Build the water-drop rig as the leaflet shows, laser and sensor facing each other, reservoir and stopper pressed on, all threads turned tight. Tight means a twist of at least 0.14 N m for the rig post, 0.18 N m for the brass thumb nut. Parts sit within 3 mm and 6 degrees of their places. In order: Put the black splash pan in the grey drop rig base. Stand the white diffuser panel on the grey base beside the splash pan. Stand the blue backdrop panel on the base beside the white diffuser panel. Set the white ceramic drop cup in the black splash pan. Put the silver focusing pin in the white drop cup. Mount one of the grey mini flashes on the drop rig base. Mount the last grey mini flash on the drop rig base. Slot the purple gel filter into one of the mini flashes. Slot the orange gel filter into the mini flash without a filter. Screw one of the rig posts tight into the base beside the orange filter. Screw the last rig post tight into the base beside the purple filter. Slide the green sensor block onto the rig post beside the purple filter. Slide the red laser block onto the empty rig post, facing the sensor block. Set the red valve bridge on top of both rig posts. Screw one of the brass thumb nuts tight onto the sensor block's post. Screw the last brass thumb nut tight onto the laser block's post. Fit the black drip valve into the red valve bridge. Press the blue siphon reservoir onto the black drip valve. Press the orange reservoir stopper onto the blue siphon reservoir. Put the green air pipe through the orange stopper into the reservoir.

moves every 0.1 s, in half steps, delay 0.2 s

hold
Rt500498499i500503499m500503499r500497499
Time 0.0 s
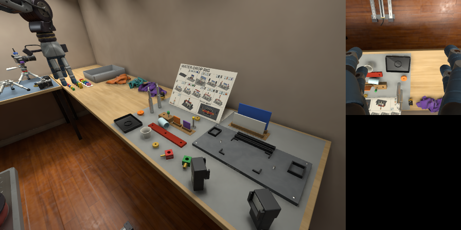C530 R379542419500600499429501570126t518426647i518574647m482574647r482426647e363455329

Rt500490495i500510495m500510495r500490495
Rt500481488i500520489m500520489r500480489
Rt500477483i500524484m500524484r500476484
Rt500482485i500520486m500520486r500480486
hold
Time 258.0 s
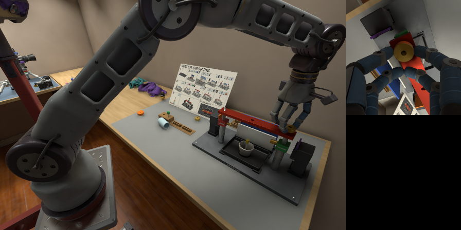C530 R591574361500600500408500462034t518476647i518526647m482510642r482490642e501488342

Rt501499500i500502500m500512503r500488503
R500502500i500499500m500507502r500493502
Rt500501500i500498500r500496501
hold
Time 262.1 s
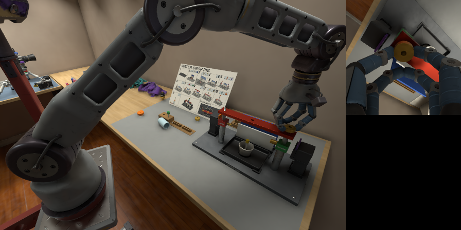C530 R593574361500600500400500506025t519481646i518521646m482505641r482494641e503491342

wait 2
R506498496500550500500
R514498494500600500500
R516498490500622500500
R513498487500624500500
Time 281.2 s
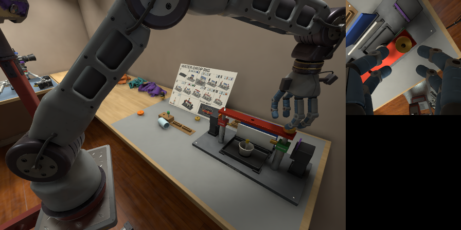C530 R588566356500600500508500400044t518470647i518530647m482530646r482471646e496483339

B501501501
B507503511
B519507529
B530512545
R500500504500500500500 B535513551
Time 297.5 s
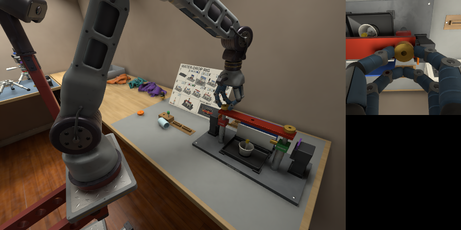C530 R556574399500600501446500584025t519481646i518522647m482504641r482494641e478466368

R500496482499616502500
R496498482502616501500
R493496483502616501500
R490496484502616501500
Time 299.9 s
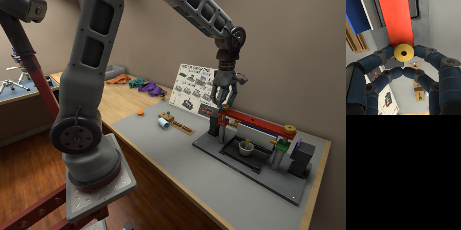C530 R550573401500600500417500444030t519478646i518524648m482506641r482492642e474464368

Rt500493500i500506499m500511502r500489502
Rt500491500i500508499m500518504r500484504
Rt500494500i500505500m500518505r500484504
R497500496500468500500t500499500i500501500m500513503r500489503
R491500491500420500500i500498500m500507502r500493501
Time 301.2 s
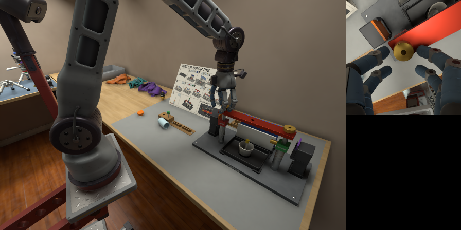C530 R548573395500600500549500413042t519471647i518529646m482528647r482471646e472462365

R516500490498378499500
R519500494498378499500
R519500498498376499500
R519500503497376501500
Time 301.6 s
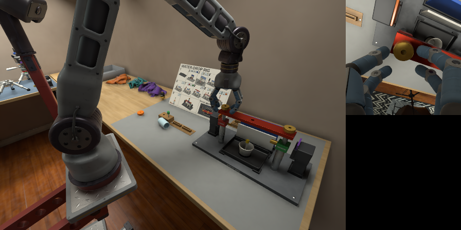C530 R551573393500600500599500483042t519471647i518529646m482528647r482471646e473463365

R516500508497376501500
R515502510500376500500
R512500513500378500500
R510500516498378499500
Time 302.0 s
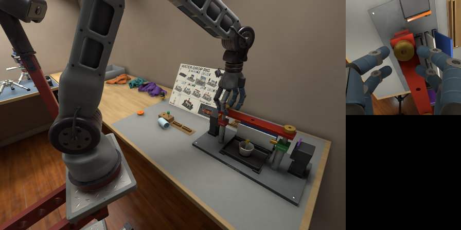C530 R554574393500600499575500566042t519471647i518529646m482528647r482471646e476465366

R506500519498376499500
R502500519500376500500
R497500519500376500500
R494500517498378499500
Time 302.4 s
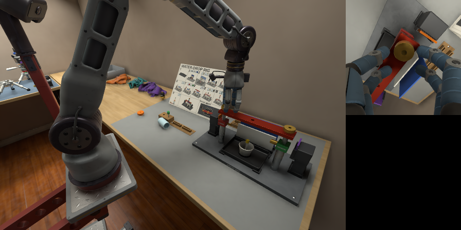C530 R556574397500600500495500600042t519471647i518529646m482528647r482471646e478466367

R490500515498378499500
R487500513500376500500m500499500
R484500510500376500500t500504500i500496500m500496500r500503500
R481500506498378499500t500507500i500493500m500493500r500506500
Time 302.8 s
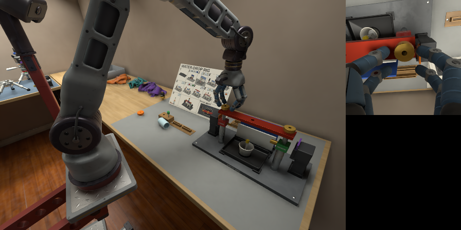C530 R555574400500600500419500559042t519471647i518529646m482528647r482471646e477466368

R485500504498406499500t500510500i500490500m500490500r500510500
R493500501500450500500t500511500i500489500m500489500r500511500
R498500499500484500500t500502500i500500501m500495500r500510500
R500500500500496500500t500499500i500501500m500495500r500504501
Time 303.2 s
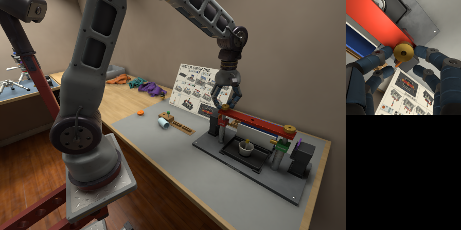C530 R552574402500600500401500488029t519478647i518523647m482521647r482478646e475465368

Rt500503499i500496499m500499500r500499500
Rt500513496i500482494m500486495r500511495
Rt500521492i500471488m500476488r500523489
Rt500526488i500464482m500470483r500529484
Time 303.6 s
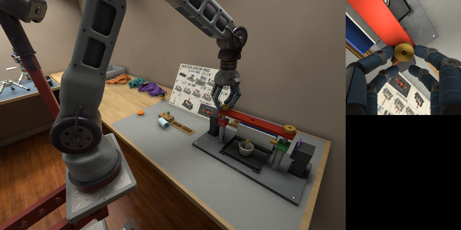C530 R551574401500600500401500484029t519479647i518524647m482516647r482483647e475465368

Ri500465483m500480488r500520489
R500500500i500464483m500481489
Rr500519490
hold
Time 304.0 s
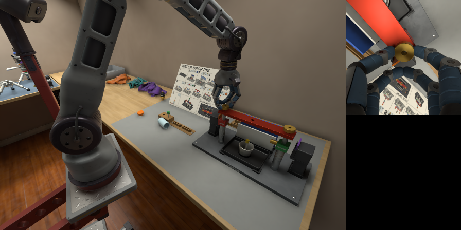C530 R552574401500600500401500485025t519481647i518522647m482504642r482494642e475465368

hold
R507500499500550500500
R515500496500600500500
R517500493502624501500
R516500490502624501500
R513500487502624501500
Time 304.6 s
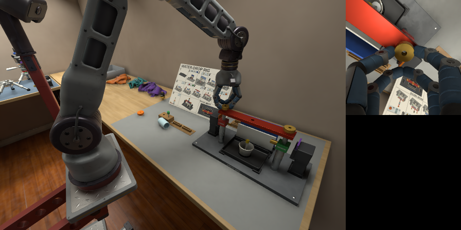C530 R553574401500600500404500530025t519481647i518522647m482504642r482494642e477466368

R510500485500624500500
R504500482500624500500
R503500481502624501500
R498500481502624501500
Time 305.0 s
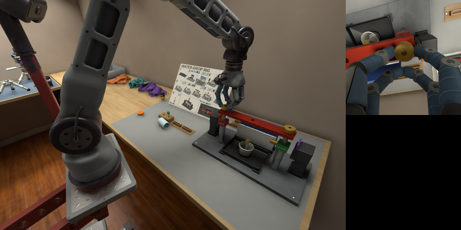C530 R556574398500600500464500593025t519481646i518522647m482504642r482494642e478466367

R494500481500624500500
R490500484500624500500
R487500487502624501500
R485500490502624501500
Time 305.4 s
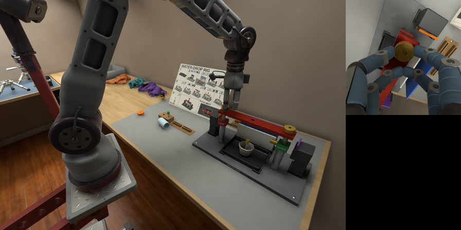C530 R555574394500600500550500587025t519482646i518522647m482504642r482494642e477465366

R483500494502624501500
R481500497500624500500
R481500502500624500500
R484500505500624500500
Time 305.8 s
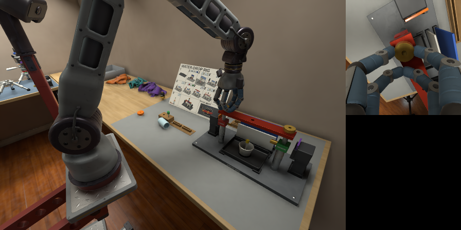C530 R552574393500600500599500515025t519481646i518522647m482504642r482494642e474463365

R485500508502626501500
R487500512502626501500
R490500515500624500500
R494500517500624500500
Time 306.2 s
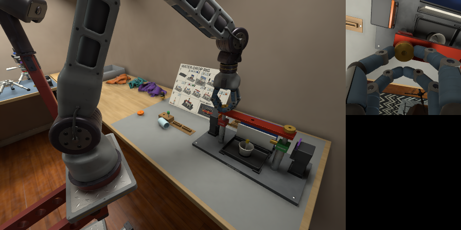C530 R548574394500600500573500432025t519481646i518522647m482504642r482494642e472463365

R497500519500624500500
R503500517502624501500
R505500516502624501500t500519493i500472489m500485493r500514493
R510500516500626500500t500507498i500490497m500495498r500505498
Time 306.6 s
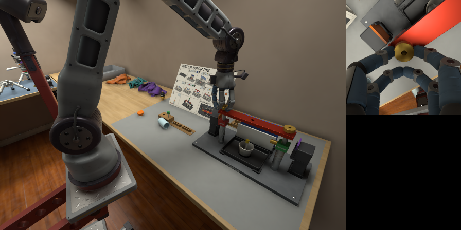C530 R547574398500600500492500400025t519481646i518522647m482504642r482494642e472463367

R512500513500618500500t500499500i500501500m500500499r500499500
R508502506500574500500m500500499
R504502502500528500500m500501500
Rt500500499i500501500m500501500r500500499
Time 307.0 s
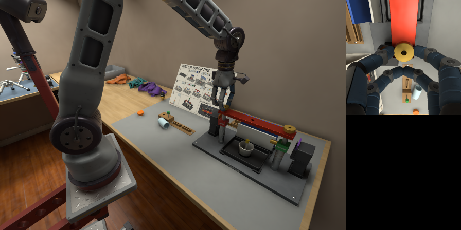C530 R549574401500600500420500439028t519479647i518523647m482506642r482493643e474464368

Rt500498499i500503500m500502500r500498500
Rt500494500i500506500m500510502r500490502
Rt500490499i500509499m500518503r500483503
R498500499500496500500t500493500i500505499m500518503r500483503
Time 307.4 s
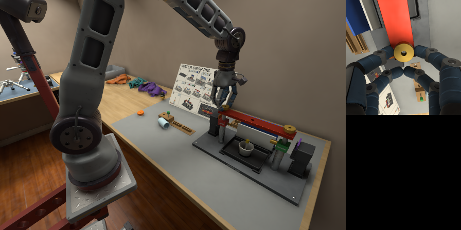C530 R550574401500600500417500443032t519477646i518525647m482508642r482491642e474464368

R494500495500456500500t500498500i500502499m500514502r500487502
R489500490500408500500i500498500
R489500486500382500500m500504501r500496501
R492498485500378500500
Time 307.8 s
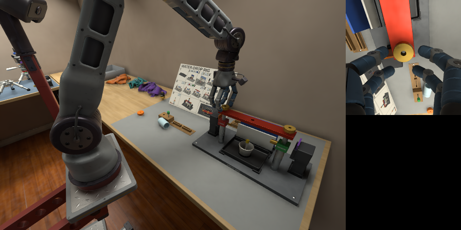C530 R549574400500600500431500427045t519470646i518531646m482526646r482474646e473464367

R496498482498378499500
R498500481498376499500
R504500482500376500500
R509500482500378500500
